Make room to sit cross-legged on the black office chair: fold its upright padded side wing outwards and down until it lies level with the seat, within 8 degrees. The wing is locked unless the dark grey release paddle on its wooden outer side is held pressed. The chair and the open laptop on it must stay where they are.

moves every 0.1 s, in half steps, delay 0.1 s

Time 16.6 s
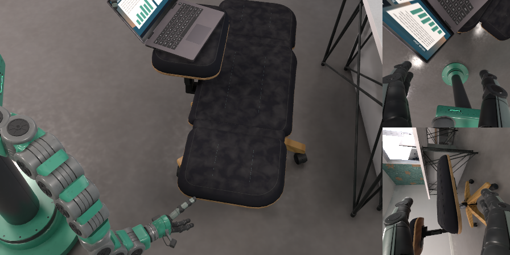C555 R494862408582517554490598484126t500425645i512574646m488574646e424788371 L426741559500600500530500405126t500575645i512426647m488426647e369648542

hold
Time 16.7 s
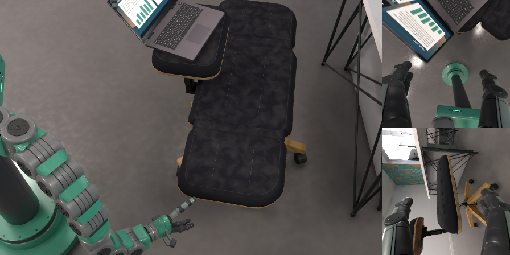C555 R494862408582517554490598484126t500425645i512574646m488574646e424788371 L426741559500600500530500405126t500575645i512426647m488426647e369648542

done
